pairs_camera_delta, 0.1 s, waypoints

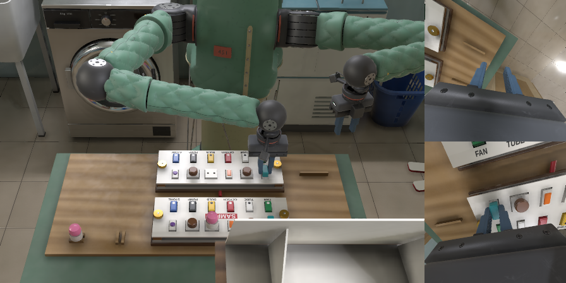R 159 83 1612, -1 74 67, -100 0 -2, 17. L 395 -38 1592, -2 73 68, 96 -18 23, 38. Base. Camera 1232, 2 -73 -68

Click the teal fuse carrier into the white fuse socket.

R: position x=+0 y=-1 z=-1 rotation rx=-0.2 ry=+0.0 rz=+0.0 grip=-8 | L: position x=+0 y=+0 z=+0 rotation rx=+0.4 ry=-0.2 rz=-0.3 | base forward=+0 left=+0 turn_left=+0.0
